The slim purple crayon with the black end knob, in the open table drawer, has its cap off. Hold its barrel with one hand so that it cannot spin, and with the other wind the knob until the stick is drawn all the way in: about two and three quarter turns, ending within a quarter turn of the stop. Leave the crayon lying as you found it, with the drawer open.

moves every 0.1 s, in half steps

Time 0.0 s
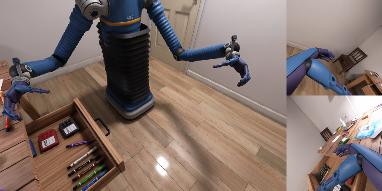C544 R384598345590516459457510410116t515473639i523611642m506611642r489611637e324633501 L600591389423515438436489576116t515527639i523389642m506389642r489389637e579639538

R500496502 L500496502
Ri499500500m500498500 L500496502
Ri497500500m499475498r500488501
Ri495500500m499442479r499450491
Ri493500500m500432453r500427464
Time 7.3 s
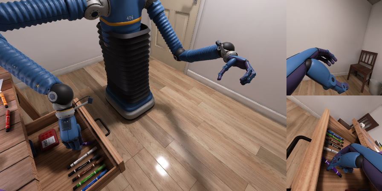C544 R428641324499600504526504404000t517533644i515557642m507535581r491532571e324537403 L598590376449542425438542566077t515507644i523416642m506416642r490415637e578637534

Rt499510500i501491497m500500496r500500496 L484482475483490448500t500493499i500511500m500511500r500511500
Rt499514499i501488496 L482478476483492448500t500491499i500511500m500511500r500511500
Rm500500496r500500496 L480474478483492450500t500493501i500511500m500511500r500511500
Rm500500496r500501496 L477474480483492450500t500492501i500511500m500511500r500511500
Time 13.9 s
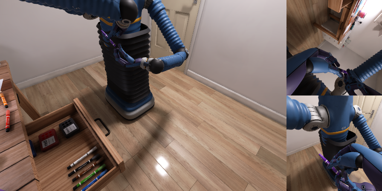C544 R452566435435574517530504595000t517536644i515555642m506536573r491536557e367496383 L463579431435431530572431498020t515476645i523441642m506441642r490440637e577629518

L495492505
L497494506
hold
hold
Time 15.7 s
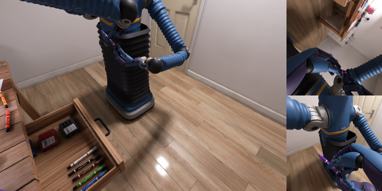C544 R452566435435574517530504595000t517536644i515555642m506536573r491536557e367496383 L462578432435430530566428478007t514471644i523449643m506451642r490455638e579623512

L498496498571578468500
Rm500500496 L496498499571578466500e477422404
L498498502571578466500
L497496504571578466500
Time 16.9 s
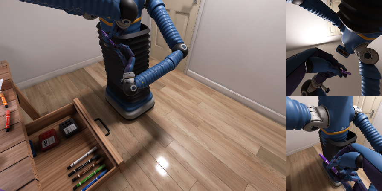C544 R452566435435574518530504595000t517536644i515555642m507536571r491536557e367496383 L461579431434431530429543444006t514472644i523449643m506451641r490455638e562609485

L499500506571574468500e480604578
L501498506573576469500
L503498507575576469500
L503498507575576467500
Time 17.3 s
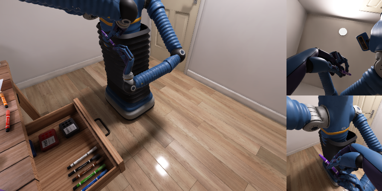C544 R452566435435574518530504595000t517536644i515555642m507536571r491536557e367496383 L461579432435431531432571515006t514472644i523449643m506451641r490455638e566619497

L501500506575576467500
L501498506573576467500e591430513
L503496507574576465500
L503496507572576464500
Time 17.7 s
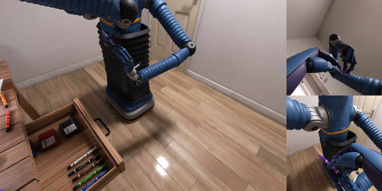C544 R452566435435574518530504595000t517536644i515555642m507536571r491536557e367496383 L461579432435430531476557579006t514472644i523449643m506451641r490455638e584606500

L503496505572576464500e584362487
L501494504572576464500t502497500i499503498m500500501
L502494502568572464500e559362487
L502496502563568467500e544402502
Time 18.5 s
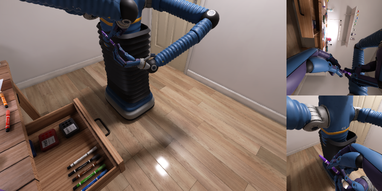C544 R452566435435574518530504595000t517536644i515555642m507536571r491536557e367496383 L462578432435430529568465565007t515471644i523449642m506451643r490455638e603553492

L500496500516520489500
hold
hold
L501496504
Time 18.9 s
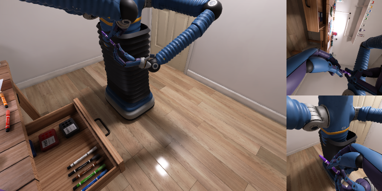C544 R452566435435574518530504595000t517536644i515555642m507536571r491536557e367495383 L462578432434431530571457556007t515471644i523449642m506451643r490455638e601544489

hold
hold
L498496502
hold
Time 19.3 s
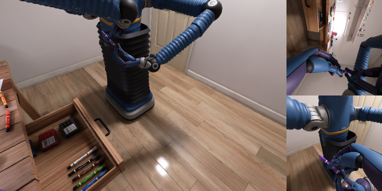C544 R452566435435574518530504595000t517536644i515555642m507536571r491536557e367496383 L462578432434431530571457556007t515471644i523449642m506451643r490455638e601544489

L499496504
Lt500497500m500501499
hold
hold
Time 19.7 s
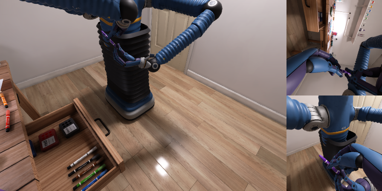C544 R452566435435574518530504595000t517536644i515555642m507536571r491536557e367496383 L462578432434431530571457556006t515471644i523449642m506451642r490455638e601544489

L500498502498498502500t500498500i500502499
Lt500499500i500501500
L499496504498498502500t500501500i500499500m500499500
L499496504493492503500r500499500
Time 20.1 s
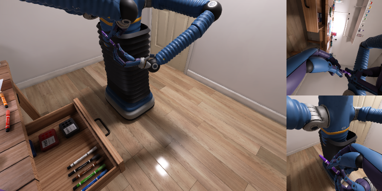C544 R452566435435574518530504595000t517536644i515555642m507536571r491536557e367496383 L462578432435431530571458557007t515472644i523448643m506451642r490455638e601546490

L499498504475474512500t500502500i500499500m500498500r500498500
L499498504456454520500i500499500e514640543
L501500504447444525500t500505500i500496499m500495500r500496500
L499498504444442526500t500505500i500493499m500492500r500493500
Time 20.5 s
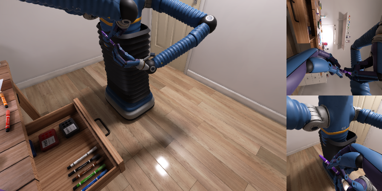C544 R452566435435574518530504595000t517536644i515555642m507536571r491536557e367496383 L461578432435431531554485583012t515474644i523446642m506448642r490452638e603570498

L497498504444440526500t500504500i500495500r500490500e462676554
L497498504442436528500t500501500r500490500
L497498504439434531500t500499500
L497502504435430533500e403650527
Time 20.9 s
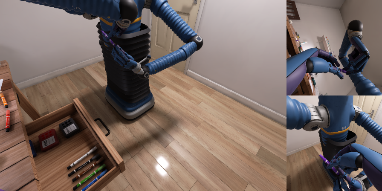C544 R452566435435574518530504595000t517536644i515555642m507536571r491536557e367496383 L461579433434431531511531594021t515477644i523441642m506441642r490441638e593605509

L498500500431426534500
Rt501513499i501487495m500500496 L496498499428424536500t500499500
L496498501426424535500e380588488
L496498501426424535500
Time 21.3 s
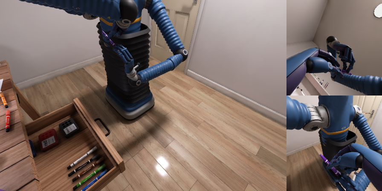C544 R452566435435574517530504595000t517536644i515555642m506536569r491536557e367496383 L461579432434431530455568558020t515476644i523441642m506441642r490440638e571628510

L498496500426426535500e394540466
L498496500426426535500e428492440
L498494500427426533500e457460423
L498494500425426533500e471452427
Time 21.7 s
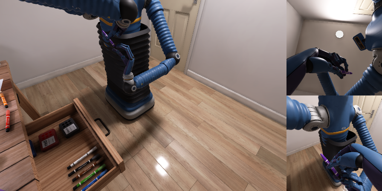C544 R452565435435574517530504595000t517536644i515555642m506536568r491536557e367495383 L460579431434431528425565486020t515476644i523441642m506441642r490440638e556629501

L498494500425426533500e481452436
L500492500427428531500e486462455
L502492500429430530500e503460464
L500492502432432528500e526448468
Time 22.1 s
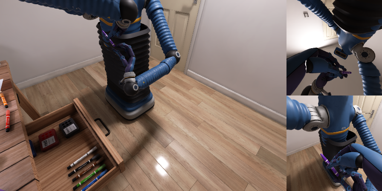C544 R452566435435574517530504595000t517536644i515555642m506536568r491536557e367495383 L461579431435430528440524423020t515476644i523441642m506441642r490440638e555622492

L502492502432432528500e551432469
Rt499513498m500501497 L502494502432430528500e572418475
L502494502432430528500e588408484
L504494503430428528500e579444511
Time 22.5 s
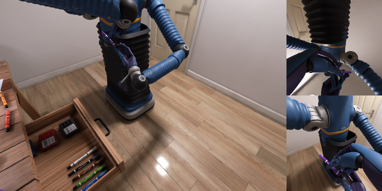C544 R452566435435574518530504595000t517536644i515555642m506537568r491536557e367495383 L461578431436429529487473405020t515476644i523441642m506441642r490440638e569607488

L503494505430426528500
L503496505427424529500e543540567
L503496505427422531500
R500496502 L503494505429422532500
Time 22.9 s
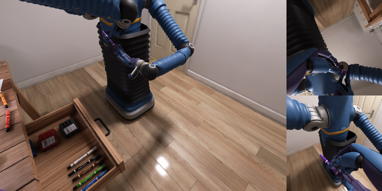C544 R452566435435574518530504595000t516536644i515555642m506537567r491536557e367495383 L461578431436430531543433439020t515476644i523441642m506441642r490440638e579612500

L503496505429422532500
L503496505436428529500e494578588
L501498504462456517500
L499496504487482506500
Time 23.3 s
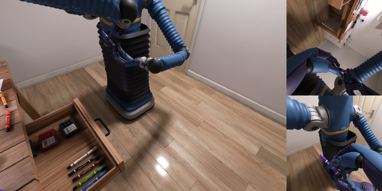C544 R452566435435574518530504595000t516536644i515555642m506537567r491536557e367496383 L462578432435431531572431497020t515476644i523441642m506441642r490440638e579627517

L500496502500496500500
hold
hold
hold
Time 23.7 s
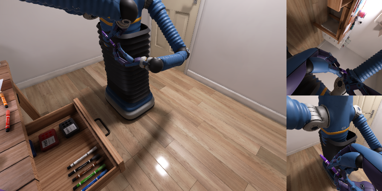C544 R452566435435574517530504595000t516536644i515555642m506537567r491536557e367496383 L462578432434431530572431498020t515476644i523441642m506441642r490440638e579627517

L498496500498502500500t500498500i500503500m500502500r500502500
L499496496494504499500t500495500i500505500m500505500r500505500
L499496496i500506500r500505500
Lt500495500i500506500m500505500r500505500
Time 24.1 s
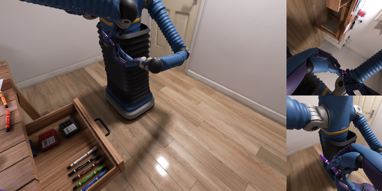C544 R452566435435574518530504595000t516536644i515555642m506537567r491536557e367496383 L462578431435432533572431499011t515472644i523446643m506446642r490445638e578626516

Lt500496500i500506500m500505500r500505500
L499496504t500501500i500501500m500505500r500505500
Lm500505500r500505500
Lm500505500r500505500
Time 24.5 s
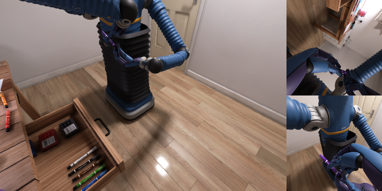C544 R452566435435574518530504595000t516536644i515555642m506537567r491536557e367496383 L461578431435432533572431499008t515473644i523448643m506451642r490451638e578626515

Lt500497500i499504499m500500499r500505500
Lt500495500i499505499m500499499
Lm500499499
hold
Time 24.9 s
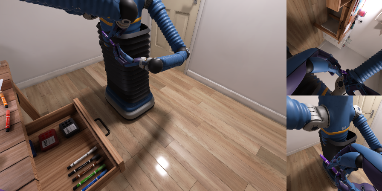C544 R452566435435574518530504595000t516536644i515555642m506537567r491536557e367496383 L461578431435432533572431499007t514472644i523449643m506451642r490455638e578626515

Lm500501500
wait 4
L500496502504506499500
L500496502529532485500
L498496500556560472500
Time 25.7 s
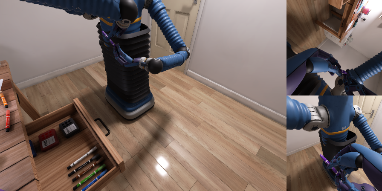C544 R452566435435574518530504595000t516536644i515555642m506537567r491536557e367496383 L461578431435431533568429486006t514472644i523449643m506451642r490455638e579623512

L498496498570574464500
L498496500572578462500
L498496502572580462500e468424407
Rt499513499 L498496502572580462500
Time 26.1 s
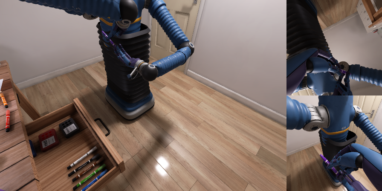C544 R452566435435574517530504595000t516536644i515555642m506537567r491536557e367496383 L461578430435431532524441423006t514472644i523449643m506451642r490455638e577606493

L496498501574578465500
L498498502569574466500e450458438
L498498502554558473500t502497500i499504498
L500496502536540482500
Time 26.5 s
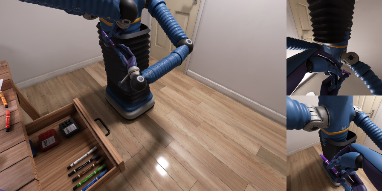C544 R452566435435574517530504595000t516536644i514555642m506537567r491536557e367496383 L461578430434432532470484406007t514472644i523449643m506451642r490455638e569597481

L497498504527530489500e472506487
L497496504525528488500e455564514
L497498504525528488500e439604535
L499498504531532485500e447586531
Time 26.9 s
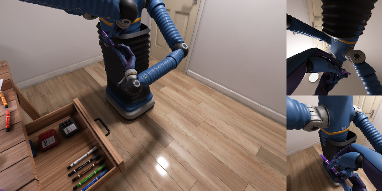C544 R452566435435574518530504595000t516536644i514555642m506537567r491536557e367496383 L460579430435432533450506413007t515472644i523449643m506451642r490455638e561607483

L499496504549550477500
L499498506565566469500
L499500506571572466500e494532523
L499500506572574464500e490572555
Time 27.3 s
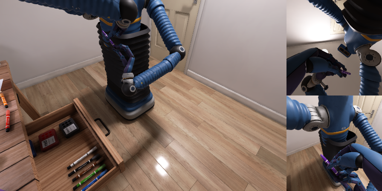C544 R452566435435574518530504595000t516536644i515555642m506537567r491536557e367495383 L460579430434432533426548452007t515472644i523450642m506451642r490455638e560612486

L501500506574576465500e499578569
L501498506574576465500
L501498506576576465500
L503496507574576463500
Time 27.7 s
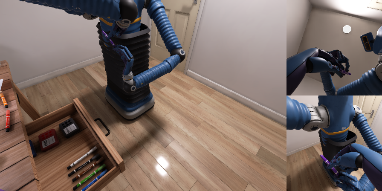C544 R452565435435574518530504595000t516536644i515555642m506537567r491536557e367495383 L460579431436432534437573526007t515472644i523450642m506451642r490455638e566619497

L501498506574576461500
L501496506574576461500
L503496507574574461500e600392500
L503496505572574461500
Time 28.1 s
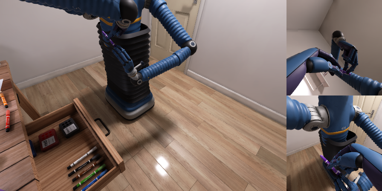C544 R452566435435574518530504595000t516536644i515555642m506537567r491536557e367496383 L461579432436431534487552584007t515472644i523450642m506451642r490455638e586603499

L501496504570574460500
L501496504568574460500e566378496
L504494503564568463500e552400504
L504494503559562468500
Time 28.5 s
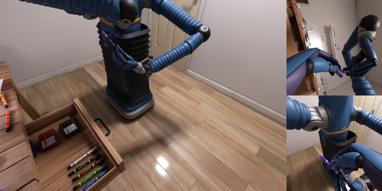C544 R452566435435574518530504595000t516536644i515555642m506537567r491536557e367496383 L461579432436431533544502590007t515472644i523450642m506451642r490455638e600579498

L502494502554558469500
L500494500554558469500
L500496500553558469500t499496500i500502499
L500494502537542478500
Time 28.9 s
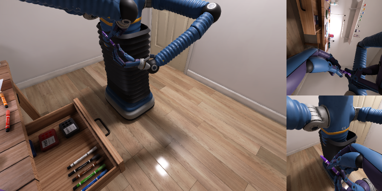C544 R452566435435574518530504595000t516536644i515555642m506537567r491536557e367496383 L461578431435431532572459556007t515472644i523450642m506451642r490455638e599543487

hold
hold
L502496502
hold
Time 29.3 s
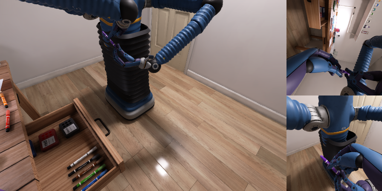C544 R452566435435574518530504595000t516536644i515555642m506537567r491536557e367496383 L462578431435431533574453548006t514471644i523450642m506450642r490455638e596536485

Lt500498500m500501500
Lt500499500i500501500m500501500
L502496502498498500500t500501500i500499500m500499500r500499500
L502496502496496501500
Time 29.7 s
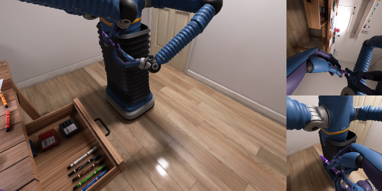C544 R452566435435574518530504595000t516536644i515555642m506537567r491536557e367496384 L461578431435432533574453548007t514472644i524449643m506450643r490455638e597536485

L499496504487488506500t500501500i500499500m500498500r500498500
L499498504468468517500t500502500i500498500r500498500
L499498504453450526500t500505500i500495500m500495500r500495500
L501500504446442529500t500506500i500493499m500491499r500492500e516678556
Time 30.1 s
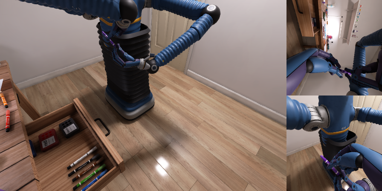C544 R452566435435574518530504595000t516536644i515555642m506537567r491536557e367496383 L461578431435432534565473571012t514474644i524447642m506447643r490452638e602556492

L499498504446440529500t500504500i500494500m500493499r500490500e493672550
L497498504444438530500t500501500m500497500r500491500
L497502504441436532500t501498500i499499500e453678546
L499500504439434533500
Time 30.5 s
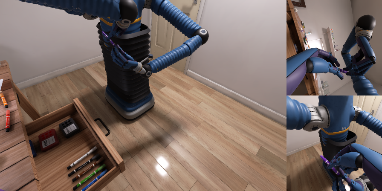C544 R452566435435574518530504595000t516536644i515555642m506537567r491536557e367496384 L461579432435432533529519594022t514477644i523441642m506441642r490441638e598591502

L498498502435430535500
L496498501430426538500
L498498502428426539500e384618503
L498500502428426539500
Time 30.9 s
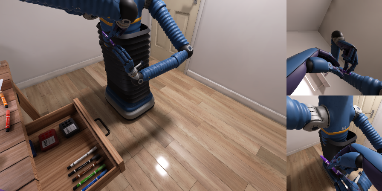C544 R452566435435574517530504595000t516536644i515555642m506537567r491536557e367496383 L461579431434432533472563573020t515476644i523441642m506441642r490441638e578620507

L496498499426424539500
L496498499426424539500e387550471
L498496502426424539500e409516455
L498496502426426537500e438480438
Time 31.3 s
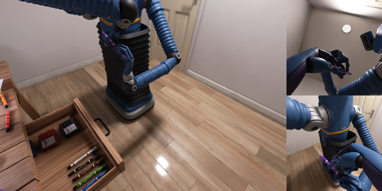C544 R452566435435574517530504595000t516536644i515555642m506537567r491536557e367496383 L460579431434432532429571506020t515476644i523441642m506441642r490441638e557630502

L498494500424426537500e464456430
L500492500424426537500e470460442
L500494500426428535500e484464454
L500494500429430534500e499464463
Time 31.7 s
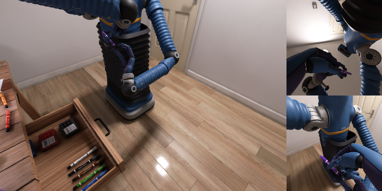C544 R452566435435574517530504595000t516536644i515555642m506537567r491536557e367495383 L460579430435431531432535436020t515476644i523441642m506441642r490441638e552623492

L502492500431432532500e520456469
L502492500431432530500e547440474
L502492502431430530500e573420477
L504494503431428532500e592408487
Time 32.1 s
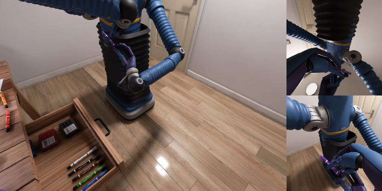C544 R452566435435574518530504595000t516536644i515555642m506537567r491536557e367495383 L460578430435431532472483406020t515476644i523441642m506441642r490441638e562612487

L503494505429428534500e591424505
L503496505427426533500e573478536
L503498505427424533500
L503496505427422533500
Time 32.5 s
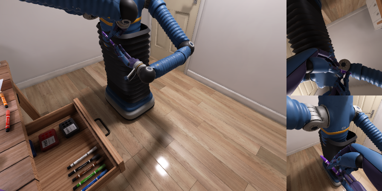C544 R452566435435574518530504595000t516536644i515555642m506537567r491536557e367496383 L461578430436431533530438428020t515476644i523441642m506441642r490441638e577607494

L503496505429420534500e522576590
L503496505428420536500
L503496505440434530500
L501496504466462516500
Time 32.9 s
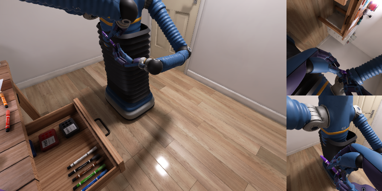C544 R452566435435574518530504595000t516536644i515555642m506537567r491536557e367496383 L462578431435432534570429491020t515476644i523441642m506441642r490440638e579624513

hold
hold
hold
L501498506502498500500t500499500m500501500r500501500
